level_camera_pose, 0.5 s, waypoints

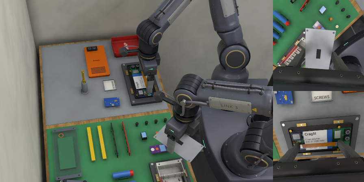R 79 1036 994, 0 100 0, -21 0 98, 110. L 169 948 658, 0 100 0, 64 0 77, 75. Base. Camera 1069, 3 74 67, 100 -4 0
R520759499500600500479500598110 L542737414500600500564500577075 B500500500

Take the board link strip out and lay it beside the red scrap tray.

R520759499500600500479500598101 L542737414500600500564500577065
